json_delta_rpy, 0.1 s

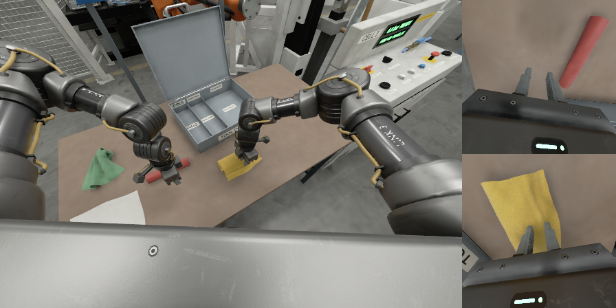R 484 -46 849, 0 0 -100, -84 -54 0, 22. L 355 224 926, 0 0 -100, 84 54 0, 30. Base. Head 2 58. Camera 118 2 1492, 53 2 -85, 4 -100 0

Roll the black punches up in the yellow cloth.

{"right": {"position": {"x": 2.9, "y": 1.9, "z": 0.5}}}
